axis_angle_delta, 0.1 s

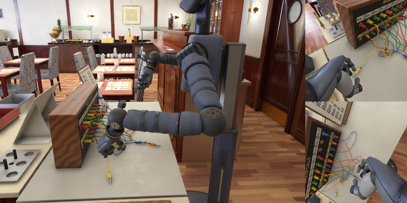R 420 -109 285, 14 90 -41, 25 -43 -87, 11, tips 17 29 106, 17 66 108, 6 43 74, -10 41 66, -21 39 59. L 334 429 144, -23 -44 -87, -96 -4 28, 11, tips 18 -29 107, 18 -66 107, 6 -43 74, -10 -41 66, -21 -39 60. Camera -26 1197 635, 25 -92 -31, -96 -26 1

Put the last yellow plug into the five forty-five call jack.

right position: 0.0 0.0 0.0; gripper: 1.1; thumb: 0.0 0.0 0.0; index: -0.1 0.0 0.0; middle: 0.0 0.1 -0.1; ring: 0.0 0.0 0.0; little: 0.1 0.0 0.0
left position: 0.6 -0.2 -0.5; rotation: -0.05 -0.13 -0.99 9.1; gripper: 1.1; thumb: 0.0 0.0 0.0; index: 0.0 0.1 0.0; middle: 0.0 0.0 0.0; ring: 0.0 0.0 0.0; little: 0.0 0.0 0.0
